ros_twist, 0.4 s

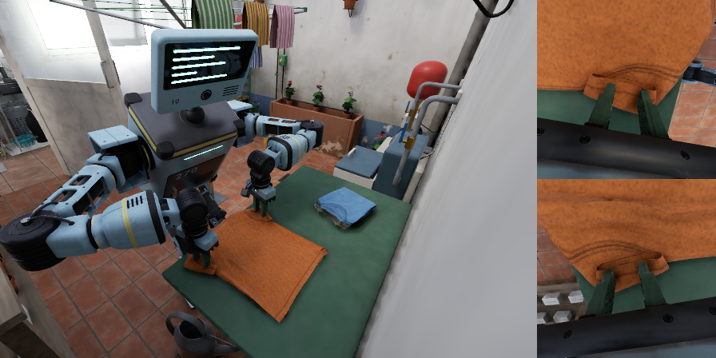R 441 -210 808, 0 0 -100, 97 22 0, 31. L 409 69 811, 0 -1 -100, -100 7 0, 30. Base. Camera 897 -425 1409, -56 62 -55, 73 69 3

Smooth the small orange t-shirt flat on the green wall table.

right_twist: {linear: {x: -0.001, y: 0.001, z: -0.015}, angular: {x: 0.00, y: 0.00, z: 0.00}}
right_gripper: {position: 0.030}
left_twist: {linear: {x: 0.001, y: 0.001, z: -0.014}, angular: {x: 0.00, y: 0.00, z: 0.00}}
left_gripper: {position: 0.030}
cmd_vel: {linear: {x: 0.000, y: 0.000}, angular: {z: 0.000}}
